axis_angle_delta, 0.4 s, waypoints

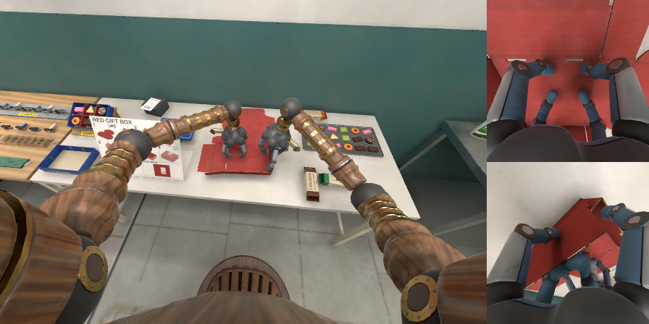R 687 -72 946, -1 19 -98, -6 98 19, 31, tips 0 -36 180, 90 0 179, 0 15 179, 25 -1 112. L 747 109 871, 0 0 -100, 67 74 0, 71, tips 0 45 179, 44 -3 179, 1 -45 179, -46 0 179. Base. Head 5 55. Camera 106 7 1683, 57 5 -82, 9 -100 0

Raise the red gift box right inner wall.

right position: 0.1 -5.7 4.1; rotation: 0.99 0.05 -0.11 11.7; gripper: 2.4; thumb: 0.0 1.0 -0.4; index: -0.1 0.0 0.1; middle: 0.0 0.1 0.1; ring: 0.1 0.1 0.1
left position: -0.2 0.0 -1.6; rotation: 0.79 -0.02 0.61 0.3; gripper: 7.9; thumb: 0.0 0.1 0.1; index: 0.4 0.4 0.2; middle: -0.1 -0.6 0.3; ring: -0.8 0.0 0.3
base: 0.0 0.0 0.0
head: -0.1 0.0
